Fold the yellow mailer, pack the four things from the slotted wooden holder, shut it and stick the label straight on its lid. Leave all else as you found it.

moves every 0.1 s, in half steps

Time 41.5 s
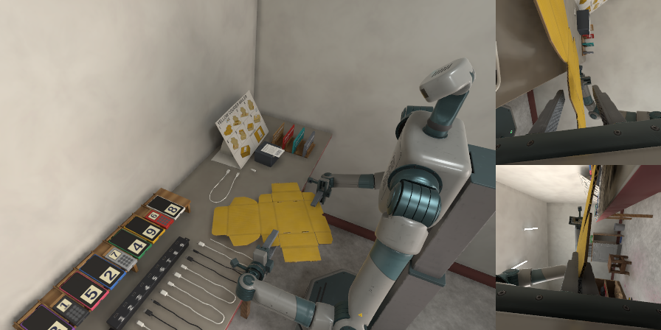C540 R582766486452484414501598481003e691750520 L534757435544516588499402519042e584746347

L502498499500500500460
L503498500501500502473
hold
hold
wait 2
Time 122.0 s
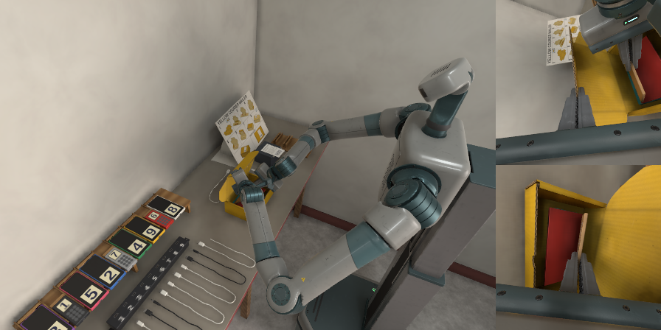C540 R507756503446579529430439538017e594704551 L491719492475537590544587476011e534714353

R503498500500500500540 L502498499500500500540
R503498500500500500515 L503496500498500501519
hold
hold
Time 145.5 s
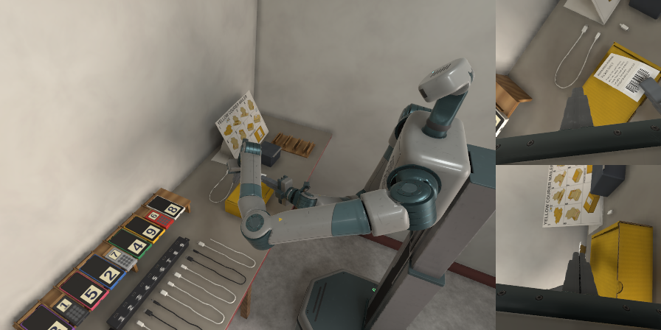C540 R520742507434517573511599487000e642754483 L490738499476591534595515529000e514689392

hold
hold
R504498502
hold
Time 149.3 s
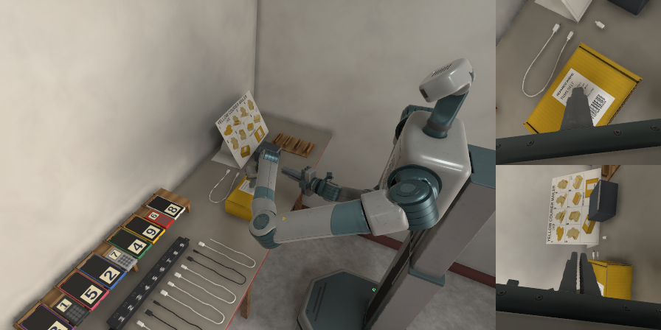C540 R548736521433518572512598486006e667757495 L510756509476591535595515528000e521701401

R525480536 L503512500
L500488500
L506474498
L533472483
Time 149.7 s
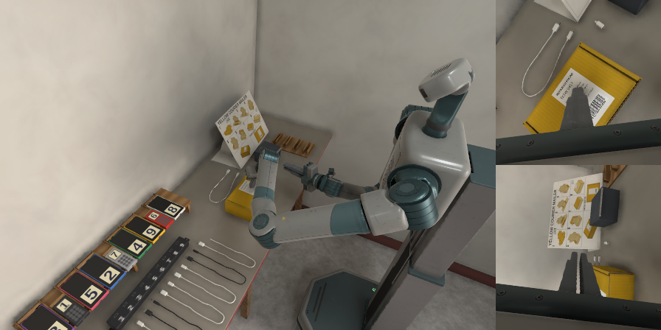C540 R550735524433518572511598487006e669757499 L510754509476591535595515528000e521701401

L560486469
L555512470
L534528482
L511526494
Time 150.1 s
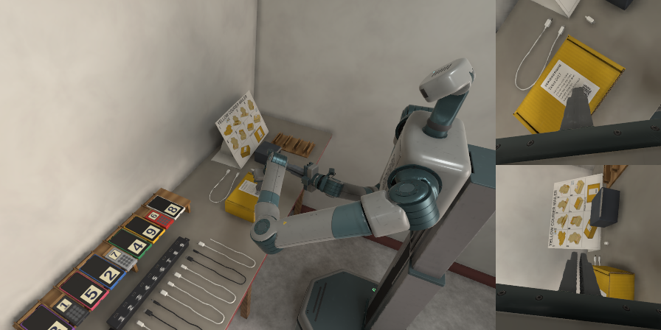C540 R550735524433517573511598487006e669757498 L518756505476591535595515528000e522703398

L504508499
R501498502 L501464502
L501430502e480462511
L501430502
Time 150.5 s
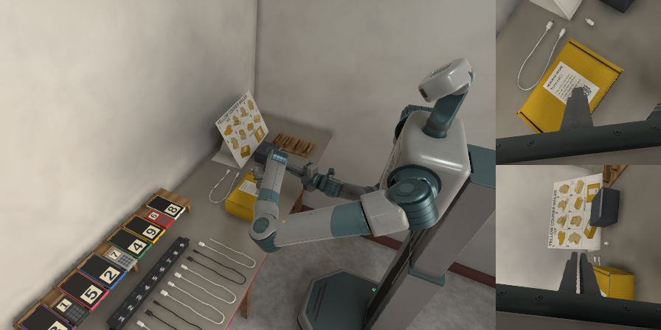C540 R550735524433517573511598487006e669757498 L518750505476591535595515528000e521702398

L502458499
L503486497
hold
hold
hold
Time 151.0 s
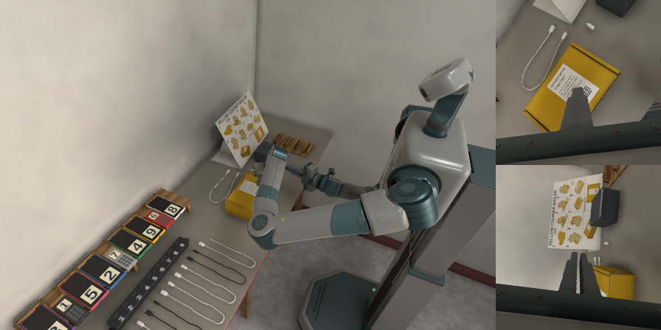C540 R550735524433517573511598487006e669757499 L518747505476591535595515528000e520699399

hold
hold
L501498502
hold
hold
L503498500
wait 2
R502498499500500500540 L495482463500500500540
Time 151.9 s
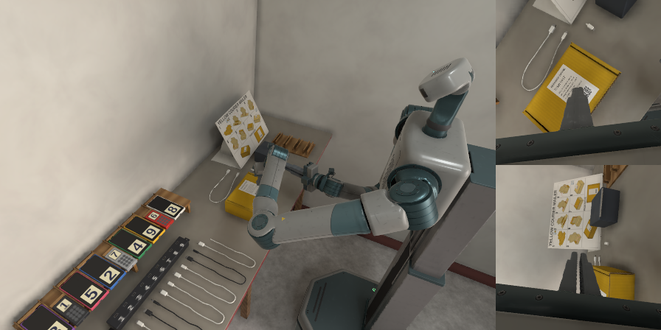C540 R550735524433517573511598487006e669757498 L518747505476591535595515528000e520699399

R502498499500500500540 L486466426500500500540
R502498499500500500540 L477454394500500500540
R502498496500500500536 L477452387500500500536
L477452387
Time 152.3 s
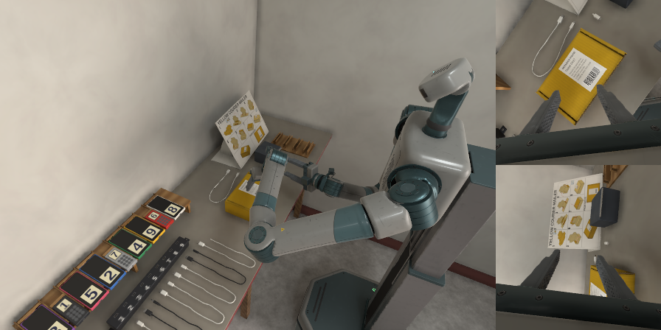C540 R550735524433517572511598487076e669757498 L514740488476590535595515528076e517696385

L476452390
L476452390e493458394
L477454397
R503498500 L486466426
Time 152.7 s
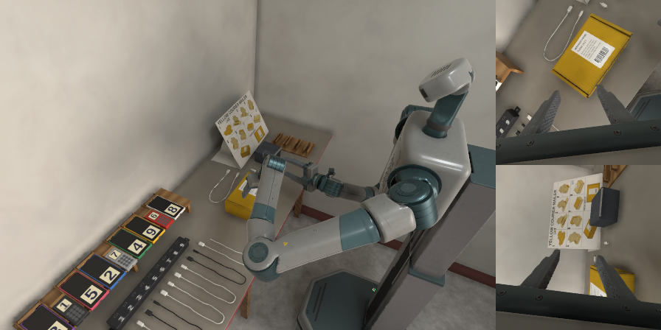C540 R550735524433518572511598487076e669757498 L510732470476590535595515528076e516690366

hold
hold
L501498502
L501498502
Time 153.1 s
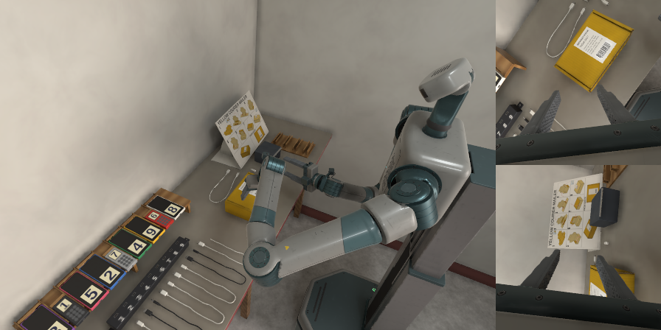C540 R550735524433518573511598487076e669757498 L509731467476591535595514528076e516688361

hold
hold
hold
hold
hold
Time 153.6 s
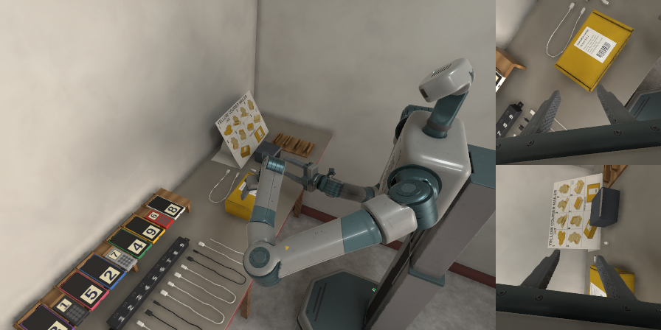C540 R550735524433518573511598487076e669757498 L509731467476591535595514528076e516688361

hold
hold
hold
hold
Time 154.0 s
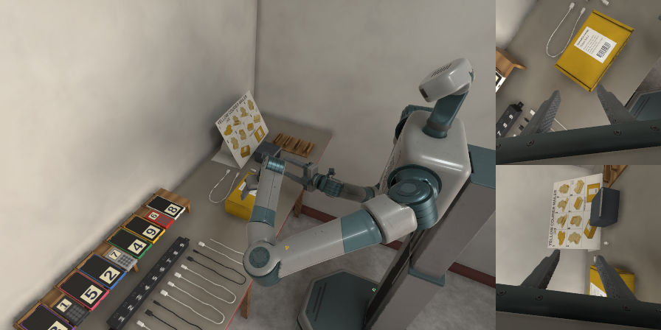C540 R550735524433518573511598487076e669757498 L509731467476591535595514528076e516688361

hold
hold
hold
hold
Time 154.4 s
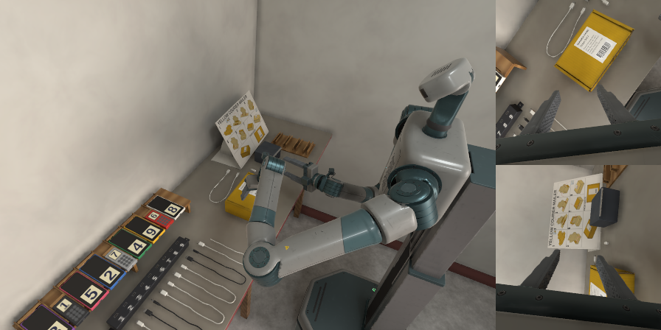C540 R550735524433518573511598487076e669757498 L509731467476591535595514528076e516688361

done
